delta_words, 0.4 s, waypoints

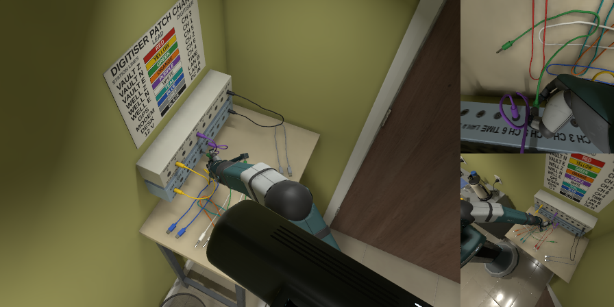R -119 1023 705, -38 16 91, -10 97 -21, 3, tips 19 33 107, 18 57 109, 7 45 63. Base. Camera 2004, -3 82 57, 100 4 0

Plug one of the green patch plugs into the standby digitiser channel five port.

R left 2 away 1 tipaway 0 close 3t501517490i504481488m500500500 B500500500
